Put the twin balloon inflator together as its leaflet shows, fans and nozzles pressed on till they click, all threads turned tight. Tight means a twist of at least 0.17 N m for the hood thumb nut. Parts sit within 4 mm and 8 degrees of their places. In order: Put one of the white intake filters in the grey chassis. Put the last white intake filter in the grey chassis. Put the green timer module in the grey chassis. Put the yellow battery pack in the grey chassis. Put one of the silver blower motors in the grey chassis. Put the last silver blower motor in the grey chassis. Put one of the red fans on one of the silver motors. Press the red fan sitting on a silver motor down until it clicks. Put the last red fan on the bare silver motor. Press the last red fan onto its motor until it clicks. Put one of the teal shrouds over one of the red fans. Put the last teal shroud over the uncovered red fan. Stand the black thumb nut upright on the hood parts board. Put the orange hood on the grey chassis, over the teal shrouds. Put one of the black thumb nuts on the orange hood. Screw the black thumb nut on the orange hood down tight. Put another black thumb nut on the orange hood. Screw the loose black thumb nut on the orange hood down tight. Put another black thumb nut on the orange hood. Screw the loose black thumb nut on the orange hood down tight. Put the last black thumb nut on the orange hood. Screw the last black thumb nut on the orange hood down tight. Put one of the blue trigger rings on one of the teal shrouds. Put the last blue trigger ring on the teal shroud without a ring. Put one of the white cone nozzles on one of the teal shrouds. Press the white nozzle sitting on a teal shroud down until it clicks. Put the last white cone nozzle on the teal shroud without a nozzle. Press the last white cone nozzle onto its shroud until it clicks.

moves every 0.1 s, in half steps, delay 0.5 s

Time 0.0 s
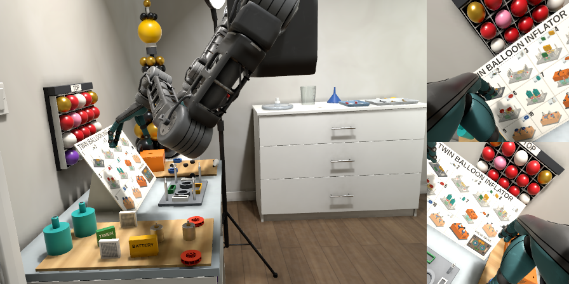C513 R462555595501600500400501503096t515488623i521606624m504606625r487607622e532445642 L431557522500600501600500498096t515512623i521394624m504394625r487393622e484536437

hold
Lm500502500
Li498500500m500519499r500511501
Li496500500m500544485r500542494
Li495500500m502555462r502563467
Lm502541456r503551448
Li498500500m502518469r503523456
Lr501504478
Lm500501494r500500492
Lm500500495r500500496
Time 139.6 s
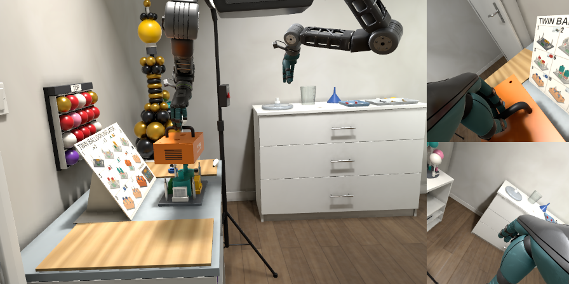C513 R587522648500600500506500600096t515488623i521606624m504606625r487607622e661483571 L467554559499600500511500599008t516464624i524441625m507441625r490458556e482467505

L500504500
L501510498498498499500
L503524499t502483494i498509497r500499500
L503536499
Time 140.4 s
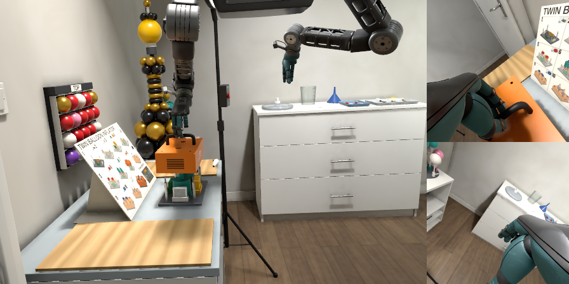C513 R588522648500600500506500600096t515488623i521606624m504606625r487607622e661483571 L468560558500600500508500600008t516464624i524442625m507441625r490458556e482469507

L500542500e498518518
L498528499
L498514499
hold
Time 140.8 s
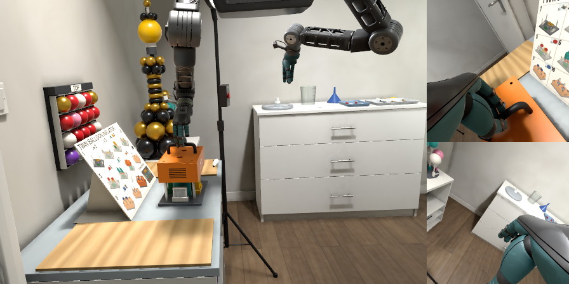C513 R588522648500600500506500600096t515488623i521606624m504606625r487607622e661483571 L468570558500600499508501600008t516465624i523442625m507442625r490457556e482473510

hold
hold
L500500500
L499502502502502501500
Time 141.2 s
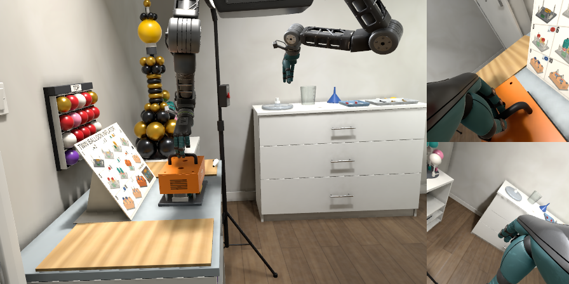C513 R588522648500600500506500600096t515488623i521606624m504606625r487607622e661483571 L468579558500600499508500600008t516465624i523442625m507442625r490457556e482477514

L501506503
L499508502
L499510502
L498508499
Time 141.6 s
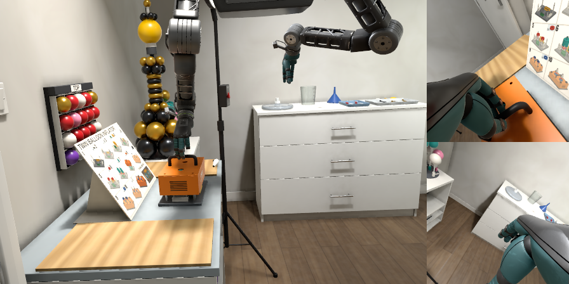C513 R588522648500600500506500600096t515488623i521606624m504606625r487607622e661483571 L468580558500600500508500600008t516465624i523442625m507442625r490457556e482477514

L500508500
L500508500
L500510500
L500510500
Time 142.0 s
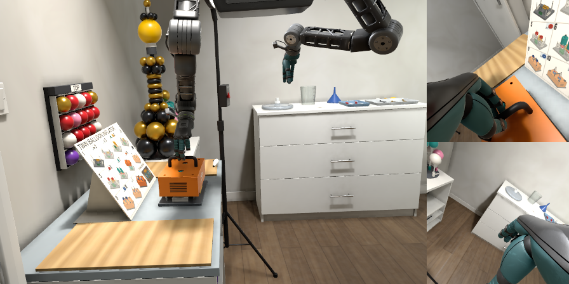C513 R588522648500600500506500600096t515488623i521606624m504606625r487607622e661483571 L468582558500600500509500600008t516465624i523442625m507442625r490457556e482478515

L500508500t501483494i498509496m499509495
L500508500
L498508499
L498508499
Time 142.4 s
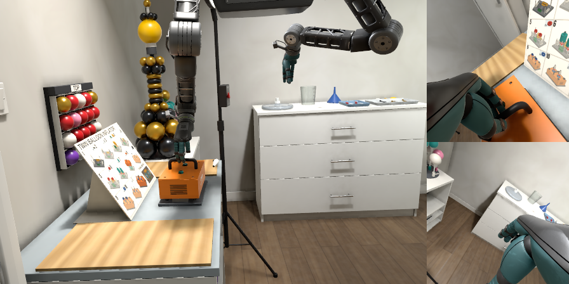C513 R588522648500600500506500600096t515488623i521606624m504606625r487607622e661483571 L468584558500600500509500600008t516465624i523442625m507442625r490457556e482479516

L500506500
hold
hold
L500502500t500491497i500504498m499504498
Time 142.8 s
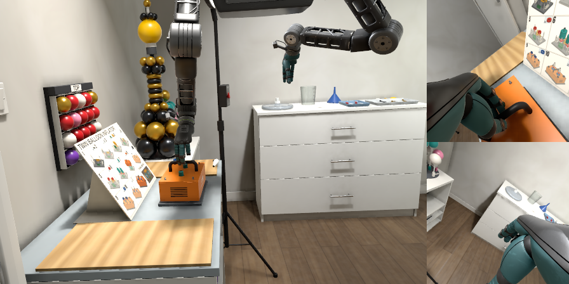C513 R588522648500600500506500600096t515488623i521606624m504606625r487607622e661483571 L468586558500600500509500600008t516465624i523442625m507442624r490457556e482480517

Lt499500500i500501500m500501500
L500500500t500502500i500498500m500498500
Lt500504500i500496500m501496500
Lt500506500i500493500m500493500r500501502
L500498500t500506500r500501505
L500484500t500504500r500501505
L499470502500502500500t500506500i500494501m500494501r500501506e494488487
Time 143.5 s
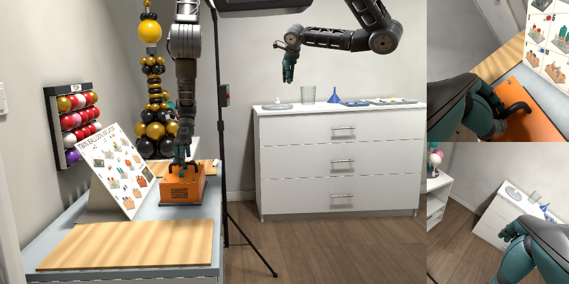C513 R587522648500600500506500600096t515488623i521606624m504606625r487607622e661483571 L468588558500600500509500600009t515465624i523441624m506442624r490457556e482481517

L501456510500508500500t500506500i501493501m500493501r500501505e489486484
L504454527500516500500r500501504e487492491
L510482559500536500500t500503500e475516520
L514516590500554500500e464542553
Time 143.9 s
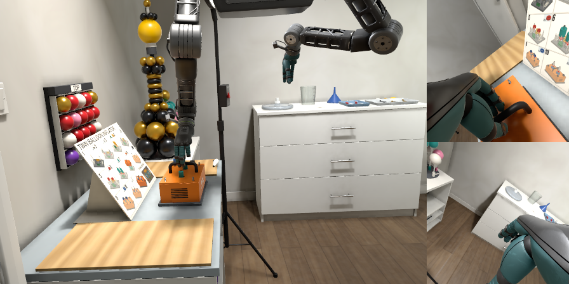C513 R588522648500600500506500600096t515488623i521606624m504606625r487607622e661483571 L468588558500600500509500600021t515472624i523435625m507435624r490458558e482481517

L516538610500564500500e461556577
L517544615500570500500e464556586
L517546615500572500500e468550591
L517546615500570500500e474544593
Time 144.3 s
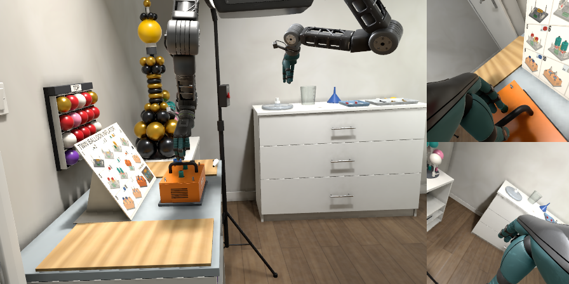C513 R587522648500600500506500600096t515488623i521606624m504606625r487607622e661483571 L468579560500600500515500599034t515478624i524428626m507428625r490459565e481478515

L516546617500570500500e480536594
L518548613500570500500e487530591
L515552595500558500500
L511556571501544498500
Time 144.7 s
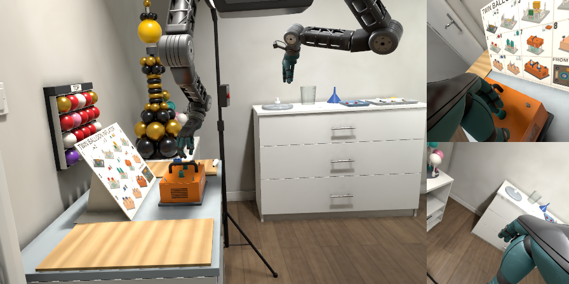C513 R588522648500600500506500600096t515488623i521606624m504606625r487607622e661483571 L471585582500600500556500583036t515479624i524427626m507428625r490459566e473488529

R500500500 L506550539501526498500
L502538515
L502520501
hold
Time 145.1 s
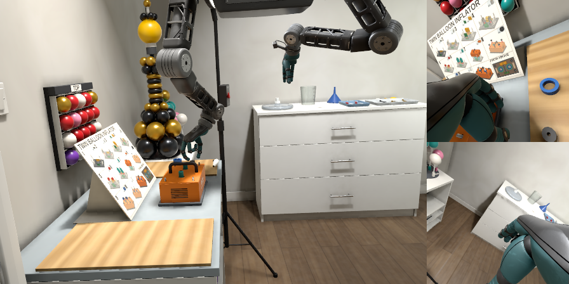C513 R588522648500600500506500600096t515488623i521606624m504606625r487607622e661483571 L475595607499600500590501543036t515479624i524427626m507428625r490459566e469497549

L498500499
hold
L500502500
L501506503
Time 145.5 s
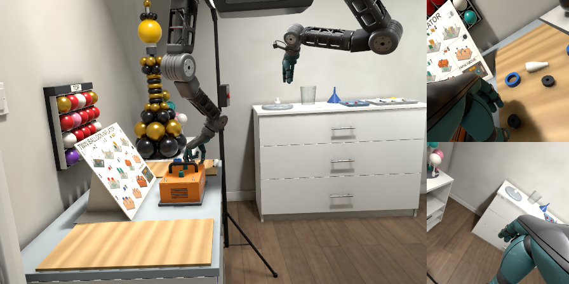C513 R587522648500600500506500600096t515488623i521606624m504606625r487607622e661483571 L477606617499600500597501523036t515479624i524427626m507428625r490459566e471500560

L499512509
L499520513
L498524515t500495500i500506500m500505500
L498522511
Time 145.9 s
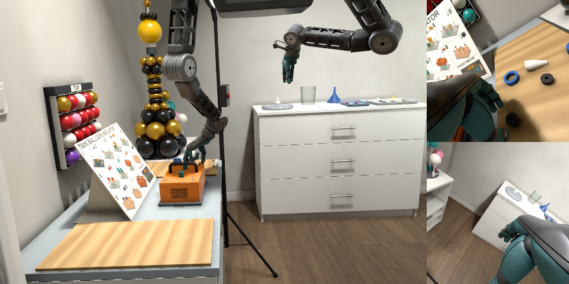C513 R587522648500600500506500600096t515488623i521606624m504606625r487607622e661483571 L477607617500600500597500523036t515479624i524427626m507428625r490459566e472500561

L497514508t500495500i500507500m500506500
L498508503t500496500i500506500m500506500
Lt500496500i500506500m500506500
Lt500496500i500507500m500506500
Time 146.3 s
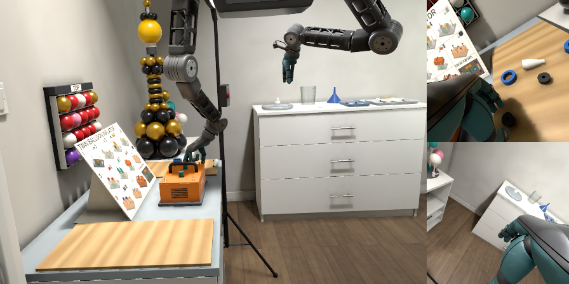C513 R587522648500600500506500600096t515488623i521606624m504606625r487607622e661483571 L476609618500600500597500523036t515479624i524427626m507428625r490459566e473500563

Lt500501500i500507500m500501500
Li500507499
Lt500496499i499502499m499503499
Lt501489498i499502499m499505498r500500499
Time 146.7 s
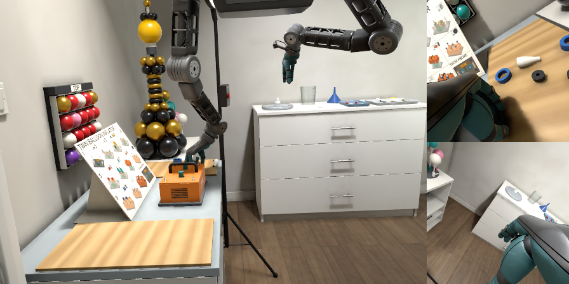C513 R587522648500600500506500600096t515488623i521606624m504606625r487607622e661483571 L476613620500600500597500523023t515473624i524435626m507434626r490459566e475501567

Lr500500497
Lt501492499m500503499
Lt501492498i499504498m500504498r500500497
L500498500t500491498m500505498r500500497
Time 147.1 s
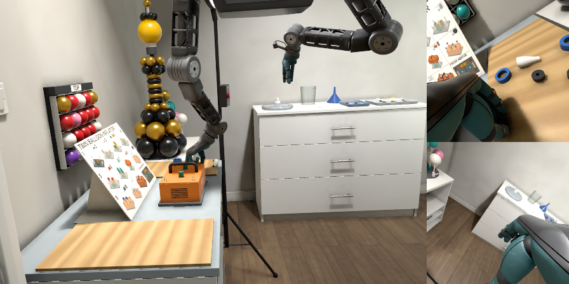C513 R588522648500600500506500600096t515488623i521606624m504606625r487607622e661483571 L476613620500600500597500523019t515474625i525442626m507438626r490459566e475501567

L500484500
L500468500r500500497
L499444497
L499428487498498499500t501490497m500505498r500499497e464488453
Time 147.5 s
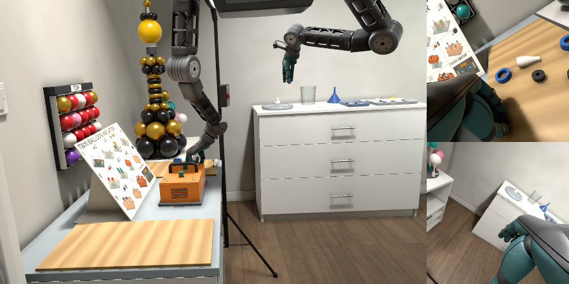C513 R588522648500600500506500600096t515488623i521606624m504606625r487607622e661483571 L476613620500600500597500523017t515472624i524441626m506438626r490459563e475501567

L501430458498490499500t501489497i499505499e467482441
L503442428500482500500t501488497m500506498r500499498e477478428
L504454401500474500500t500488497i499506498r500499499e487474416
L502460385500470500500e494468409
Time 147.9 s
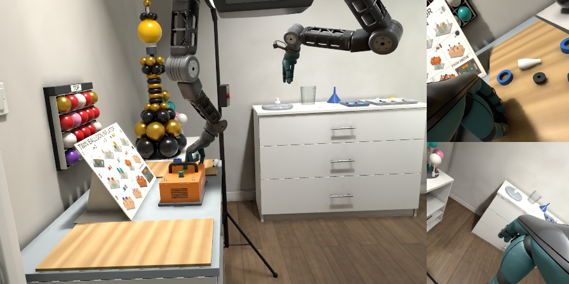C513 R588522648500600500506500600096t515488623i521606624m504606625r487607622e661483571 L476609620500600500597500523016t515472625i524442625m506439625r490459560e474500565

L502462378500468500500m500507497r499499499e497462408
L505462377498468499500e500456410
L505462377498468499500e503450414
L504464379500468500500e503442417
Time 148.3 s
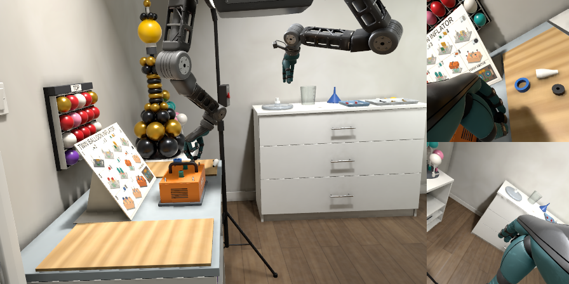C513 R587522648500600500506500600096t515488623i521606624m504606625r487607622e661483571 L476595612500600500596500530016t515471624i524441626m506438625r490458557e467497552

L504464379500468500500e506438421
L504464379497468501500e508432424
L504462379497468501500e510426428
L503464383500468500500e509422434
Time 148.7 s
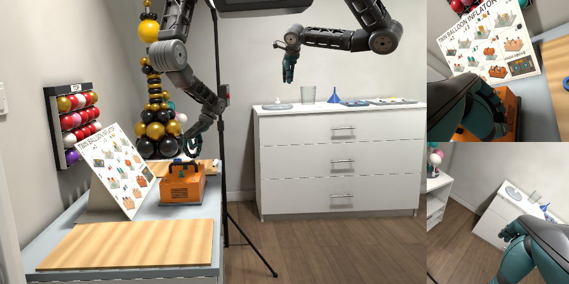C513 R588522648500600500506500600096t515488623i521606624m504606625r487607622e661483571 L477587587501600500586499550016t515471624i524442625m507439625r489457556e466489532

L502474392500472500500e508430446
L503492407500476500500e518446461
L503526440497484501500e524486485
L502554471e526522507
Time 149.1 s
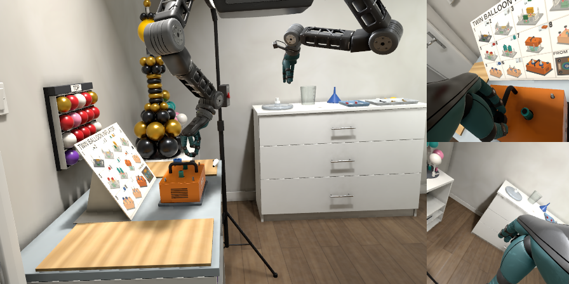C513 R588522648500600500506500600096t515488623i521606624m504606625r487607622e661483571 L477579561501600499572500569016t515471624i524442625m507439625r489457556e467475515

L500556496500498500500
L501542498
L500522500
L500508500
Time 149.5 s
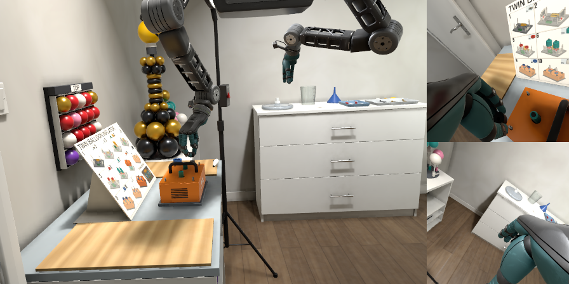C513 R587522648500600500506500600096t515488623i521606624m504606625r487607622e661483571 L478574538501600500556500583016t515471624i524442625m507439625r489457556e469460503

hold
hold
hold
L500504500
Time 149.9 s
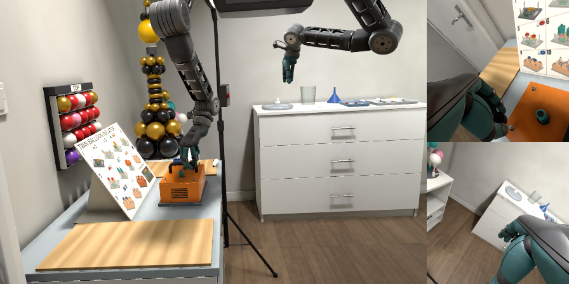C513 R588522648500600500506500600096t515488623i521606624m504606625r487607622e661483571 L478584534501600499553500585016t515471624i524442625m507439625r489457556e474465505

L500508500503500499500
L499510502
L500510500
L502510501t501488497i499504499m499507497
L502510501
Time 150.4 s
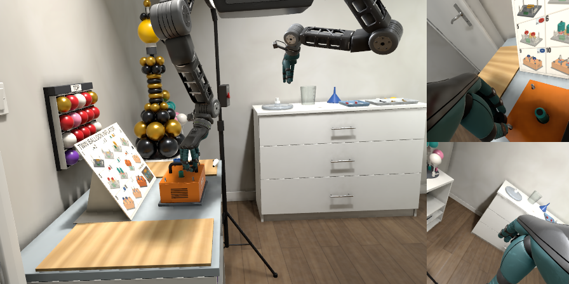C513 R588522648500600500506500600096t515488623i521606624m504606625r487607622e661483571 L478585534501600499553500585016t515471624i524442625m507439625r489457556e474466505

L500510500
L500510500
L500510500
L500510500
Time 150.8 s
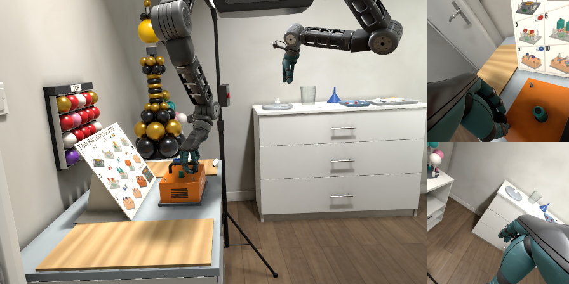C513 R587522648500600500506500600096t515488623i521606624m504606625r487607622e661483571 L478587534501600500553499585016t515471624i524442625m507439625r489457556e474467506

L500510500
L500510500
L500510500
L500510500
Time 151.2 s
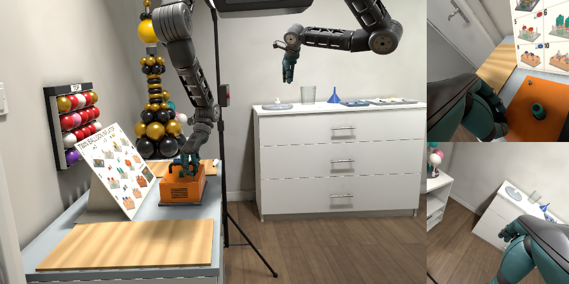C513 R588522648500600500506500600096t515488623i521606624m504606625r487607622e661483571 L478590534501600500553499585016t515471624i524441626m506439625r489457556e475468507

hold
L500502500
hold
hold
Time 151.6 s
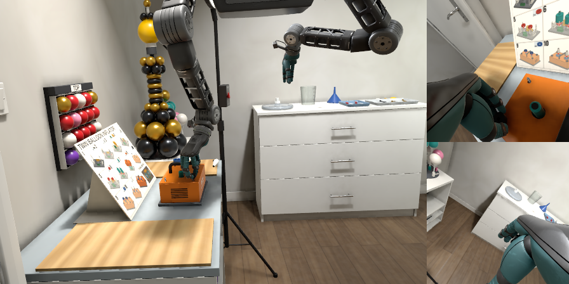C513 R588522648500600500506500600096t515488623i521606624m504606625r487607622e661483571 L478592534501600500553499585016t515471624i524441626m506439625r489457556e475470508

L500500500499546502500t501486496i499506498m500508497
L500500500499592502500t501485496
L500500500499612502500e444496509
L499500502500614500500
L499500502501614498500t499485496
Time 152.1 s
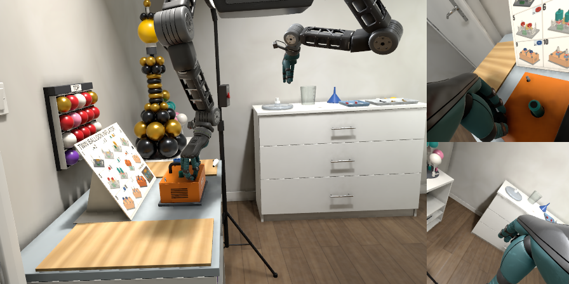C513 R588522648500600500506500600096t515488623i521606624m504606625r487607622e661483571 L478593534501600500553499585016t515471624i524441626m506439625r489457556e475471509

L499500502501612498500e436496523
L499500502501612498500
L499500502500614500500
L499500502500614500500
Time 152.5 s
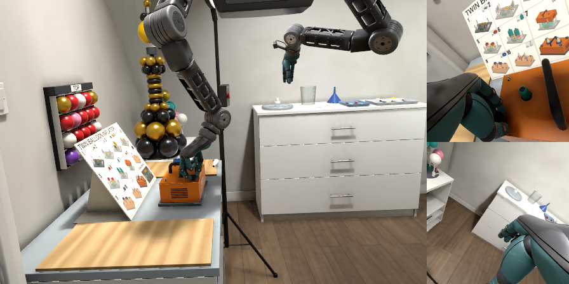C513 R588522648500600500506500600096t515488623i521606624m504606625r487607622e661483571 L478593535500600499593501537015t516471624i524442626m506439625r489457556e469470510

L499500502501614498500
L499500502499612497500
L499500502498612499500
L501500503500614500500t498485496
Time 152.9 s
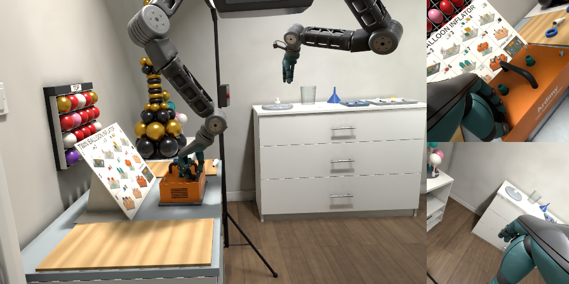C513 R588522648500600500506500600096t515488623i521606624m504606625r487607622e661483571 L479593535500600500589500455015t516471624i524442626m506439625r489457556e455469514

L501500503501614498500
L499500502499612497500
L501500503498612499500
L501500503498614499500
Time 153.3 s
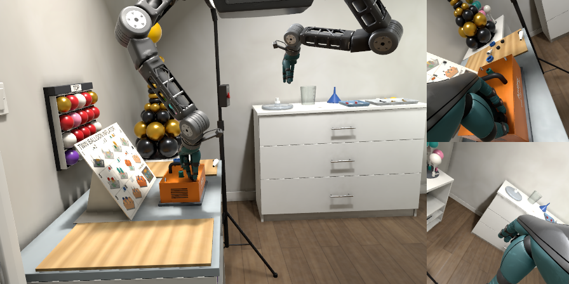C513 R588522648500600500506500600096t515488623i521606624m504606625r487607622e661483571 L479593535500600500527500404015t516471624i524441626m506439625r489457556e442468523

L501498503499614497500
L501498503499614497500
L501500503498606499500
L500500504498566499500
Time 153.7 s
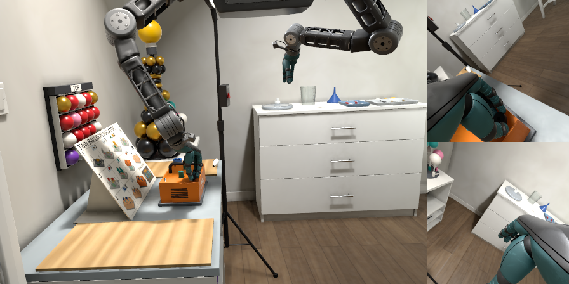C513 R588522648500600500506500600096t515488623i521606624m504606625r487607622e661483571 L480593535500600500446500416015t516471625i524442626m506439625r489457556e429467536

L501498506498524499500
hold
hold
L501500503t498489497i499505499m500506498
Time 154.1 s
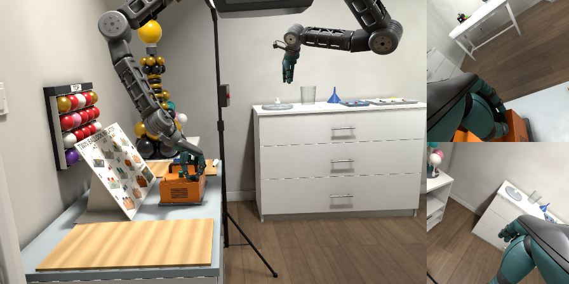C513 R587522648500600500506500600096t515488623i521606624m504606625r487607622e661483571 L480593534500600500401500484015t516471625i524442626m506439626r489457556e420465553

L501500503500492500500t499496499i500502499m500502499
L502500504500456500500t500501500i500499500m500499500
L502500504502416501500t500503500i500497500m500497500
L501500503502396501500t500504500i500495500m500495500e524500421
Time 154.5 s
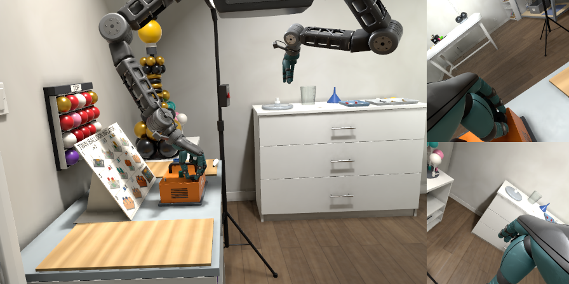C513 R588522648500600500506500600096t515488623i521606624m504606625r487607622e661483571 L480593534500600500400500503015t516471625i524441626m506439626r489457556e419466560

L500500500501394503500t500506499i500489499m500493499r500502504
L500500500501392503500i499491499r500501505
L500500500502392501500t500501500i499495500m500497500r500500506
L498500499502392501500t500498500r501501506
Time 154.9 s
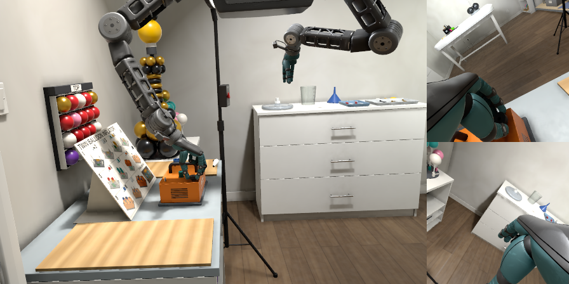C513 R587522648500600500506500600096t515488623i521606624m504606625r487607622e661483571 L480593535500600499402500482019t515473625i525440626m506438626r489457556e419466557

L500500500502392501500
L500500500501392503500t500498500r501501503
L500500500501394503500
L501500498500394500500r500500501
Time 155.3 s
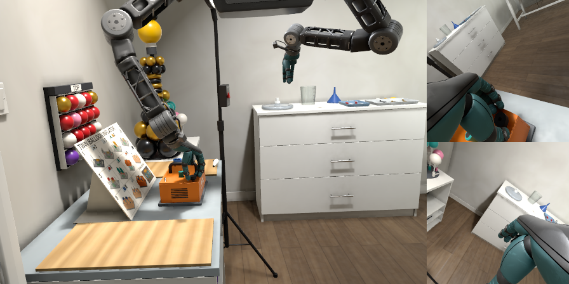C513 R588522648500600500506500600096t515488623i521606624m504606625r487607622e661483571 L480593535500600499444499417033t515479624i524430625m506431625r489458560e425466542

L500500500502392501500
L500500500501392503500
L503500499499392502500t500495500i500505500m500505500
L502500501500394500500
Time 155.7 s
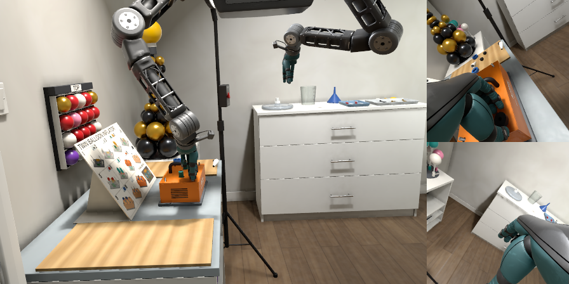C513 R588522648500600500506500600096t515488623i521606624m504606625r487607622e661483571 L479593535500600499519500402031t515476624i524430625m506430625r490459565e436468528

L500500500502394501500i500506500m500506500
L499500502501394503500t500501500i500506500m500506500
L500500500499408502500i500506500m500506500
L499500502500484500500i500506500m500506500e507502500
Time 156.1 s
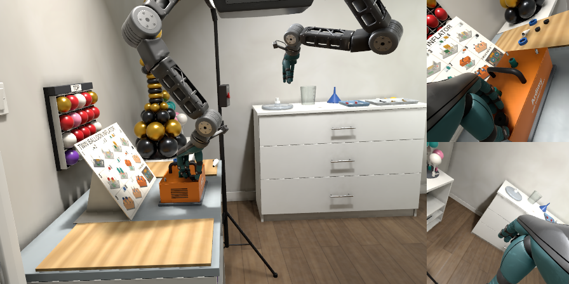C513 R588522648500600500506500600096t515488623i521606624m504606625r487607622e661483571 L478593535500600499583500445030t515476624i524430625m506430625r490459566e449469518

L502500501500566500500i500506500m500500499
L501500503500606500500t501495499i499502499m500503498
L504502505501612498500t501488497i499503498m500504497r500500498e435498527
L502500501499612497500t501484496i498505497m499508497r500500497
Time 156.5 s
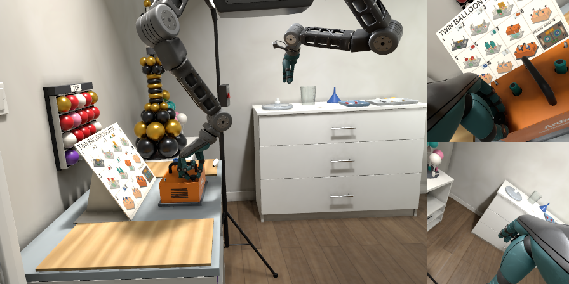C513 R588522648500600500506500600096t515488623i521606624m504606625r487607622e661483571 L478593535500600500598500520021t514474625i524438626m507438626r490459566e463469511

L500500500498612499500t500490498i499505498m499506498
L500500500500612500500t499489497r500500497
L501500498501612498500t499488497i499506498m500506498r500500497
L501500498499612497500t499486497
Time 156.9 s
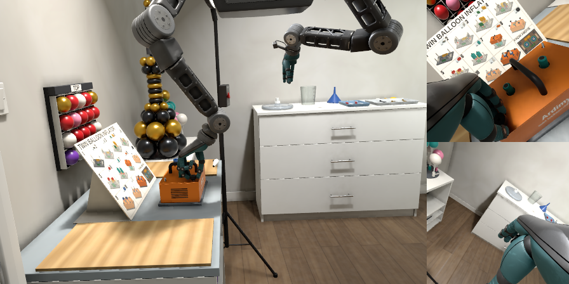C513 R588522648500600500506500600096t515488623i521606624m504606625r487607622e661483571 L478593535499600500597501476018t515474624i524441626m507439625r490459566e459469513

L500500500499610497500r500500497
L498500499498610499500t499486496
L498500499498612499500r500499497
L498500499499612497500
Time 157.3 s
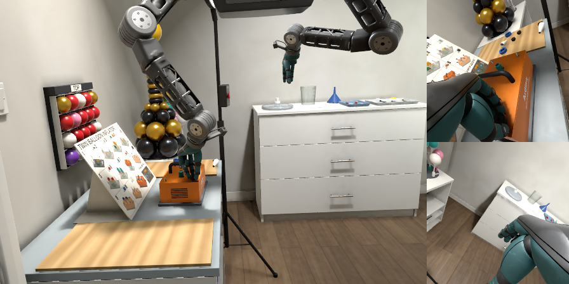C513 R588522648500600500506500600096t515488623i521606624m504606625r487607622e661483571 L479593535499600500547500412017t516473624i523441625m506440625r490459562e446469520

L498500499499612497500
L499500502498612499500t498487496m500507497r499499499
L499500502498604499500
L499500502498564499500
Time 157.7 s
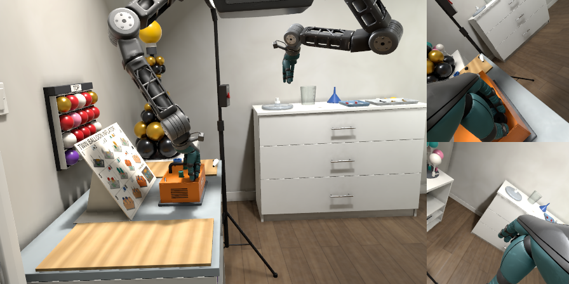C513 R588522648500600500506500600096t515488623i521606624m504606625r487607622e661483571 L480593535499600500468499405016t516472624i523441625m506440625r490459558e432467532

L498500503498524499500
hold
hold
Lt499491498i499505499m500506498
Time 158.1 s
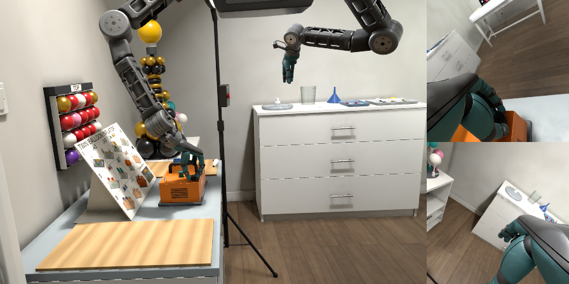C513 R588522648500600500506500600096t515488623i521606624m504606625r487607622e661483571 L480593534500600500409500459016t516472624i523441625m506440625r490458557e422466548

Lt499497499i500502499m500502499
Lt500501500i500499500m500499500
Lt500503500i500497500m500497500
Lt500505500i500495500m500495500
